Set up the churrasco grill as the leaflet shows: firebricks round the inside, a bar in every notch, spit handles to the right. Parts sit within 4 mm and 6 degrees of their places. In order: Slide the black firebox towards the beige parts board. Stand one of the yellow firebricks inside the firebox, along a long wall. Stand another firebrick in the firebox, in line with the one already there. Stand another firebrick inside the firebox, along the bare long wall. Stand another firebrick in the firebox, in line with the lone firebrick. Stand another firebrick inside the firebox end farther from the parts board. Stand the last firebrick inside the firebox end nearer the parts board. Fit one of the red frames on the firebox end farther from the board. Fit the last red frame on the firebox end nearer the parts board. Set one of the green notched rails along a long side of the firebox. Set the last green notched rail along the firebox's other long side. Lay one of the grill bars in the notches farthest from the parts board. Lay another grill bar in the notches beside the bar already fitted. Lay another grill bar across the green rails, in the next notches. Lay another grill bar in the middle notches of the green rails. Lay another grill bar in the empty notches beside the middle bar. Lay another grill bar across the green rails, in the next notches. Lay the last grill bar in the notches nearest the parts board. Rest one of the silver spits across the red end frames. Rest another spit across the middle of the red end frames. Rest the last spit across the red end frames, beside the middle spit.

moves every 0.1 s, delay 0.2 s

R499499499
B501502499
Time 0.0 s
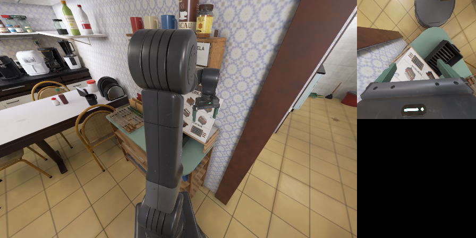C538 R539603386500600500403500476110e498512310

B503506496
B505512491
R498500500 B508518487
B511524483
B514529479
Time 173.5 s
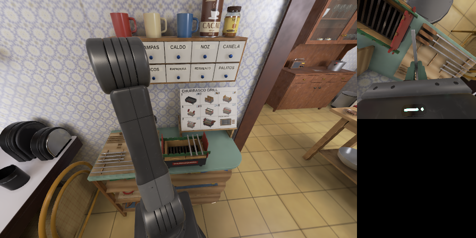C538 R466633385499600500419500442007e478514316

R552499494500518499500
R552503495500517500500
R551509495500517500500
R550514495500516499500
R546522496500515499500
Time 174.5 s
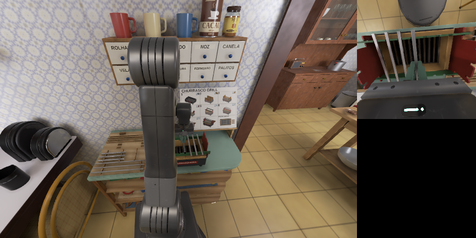C538 R512646381500600500400500491007e493517325

hold
hold
hold
R499500500
hold
R499500500
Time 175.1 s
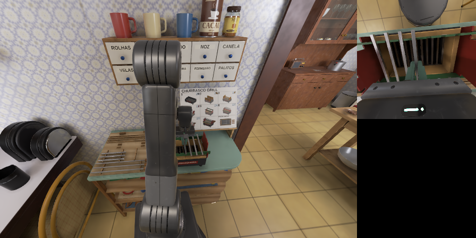C538 R512648381500600500400500491007e493517326

hold
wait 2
R499504499500501500500
R499508498
R499509498
R500508499
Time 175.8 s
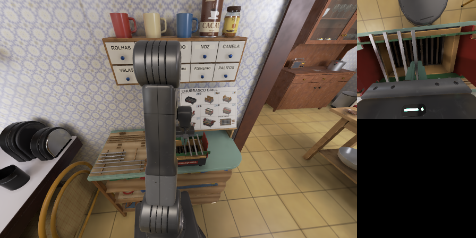C538 R512650381500600500400500492007e493518328

R500505499
hold
hold
R500500499500500500514
R500500499500500500511
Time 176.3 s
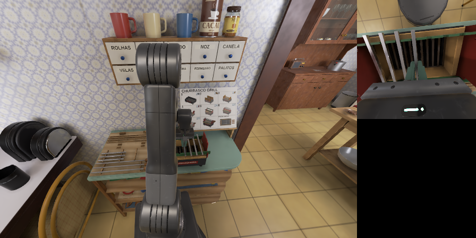C538 R512653381500600500400500492007e493519330

hold
hold
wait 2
R499493499
R498481499
R490469500500496500500
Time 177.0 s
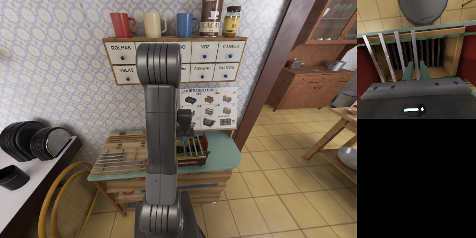C538 R512652381500600500400500492018e493519329

R476463500500491500500
R462466501500488500500
R453474502500485500500
R449483502500482501500
R446490503500481501500
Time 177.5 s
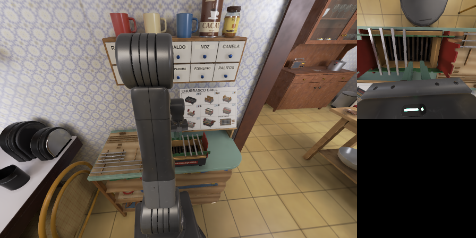C538 R497635382501600500403501475018e487513314

R445496503500481500500
R444500503500481500500
R444504503500481501500
R445509503500481501500
R446512504500481501500
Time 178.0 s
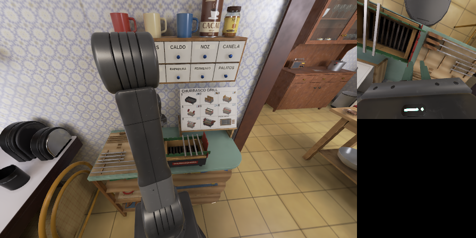C538 R467633383501600500419501442018e478514314

R446515503500481501500
R447517503500481501500
R448519503500481501500
R448521503500481501500
R449523503500481500500
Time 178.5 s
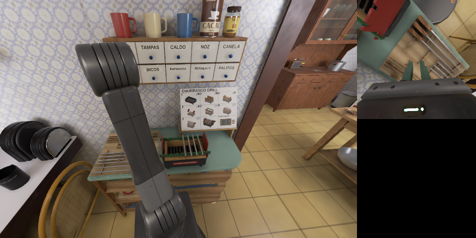C538 R437641385500600500445500417018e463519322

R451525502500481500500
R452527502500481501500
R452529502500481501500
R453530502500482501500
R455531501500482501500
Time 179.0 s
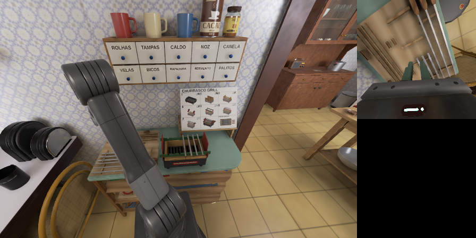C538 R407657386501600500481500402018e444531330

R458533500500482501500
R465530500501485501500
R476524500501490501500
R487515500500494501500
R496507500
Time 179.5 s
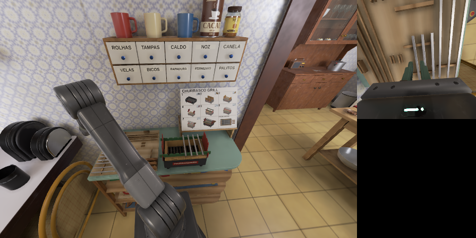C538 R389672387500600500507500400018e428546335

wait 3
R501499499
hold
R502498499
hold
hold
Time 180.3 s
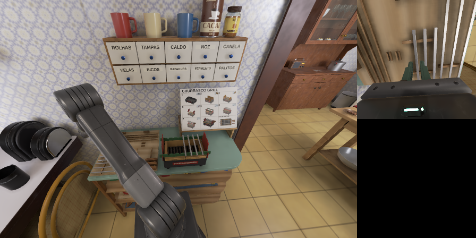C538 R388673387500600500509500400018e426547336

hold
R501510499
R502520499
R501521499
R501514499
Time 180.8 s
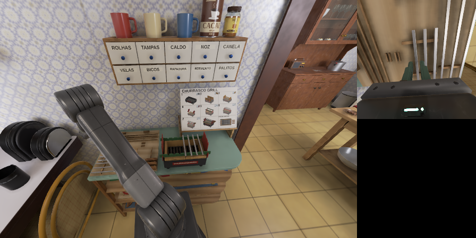C538 R388679386500600500509500400018e425550337

R501507499
hold
hold
R501499500500500500482
hold
hold
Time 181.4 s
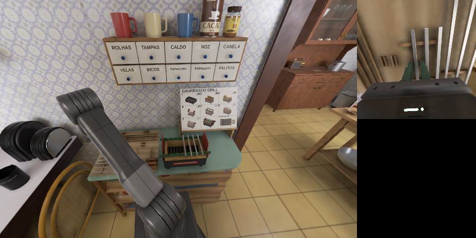C538 R388682386500600500509500400018e423552338

R501499499
hold
hold
R505488499500502500500
R510476499500505500500
R521466499500510500500
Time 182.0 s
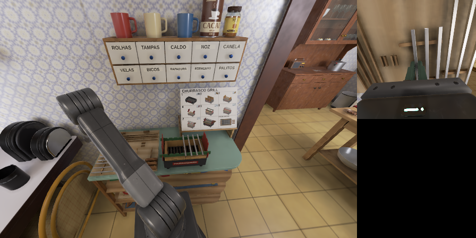C538 R389681386500600500508500400007e424551338

R532461499500515500500
R539461498500517500500
R541464498500518500500
R543467498500519500500
R545469497500519499500
